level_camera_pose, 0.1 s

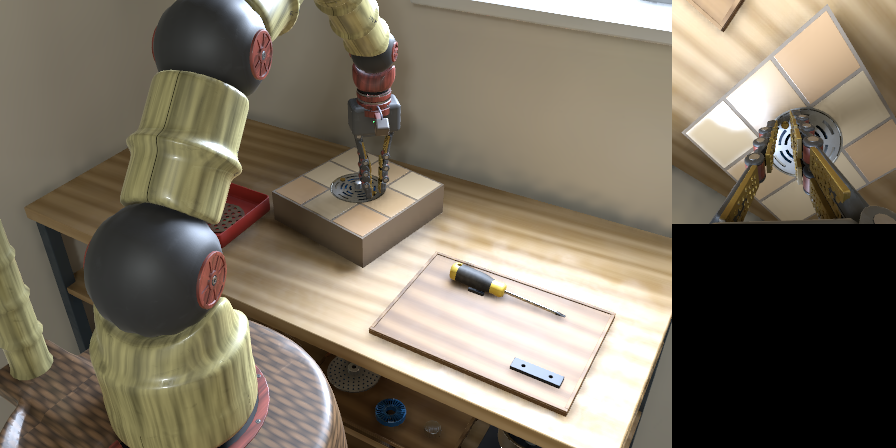R 51 751 1208, 0 100 0, -98 0 -18, 16. Base. Camera 849, -2 57 82, 100 3 0
R513688552500600500402500482016 B500500500

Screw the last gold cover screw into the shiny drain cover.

R512688552500600500424500436017
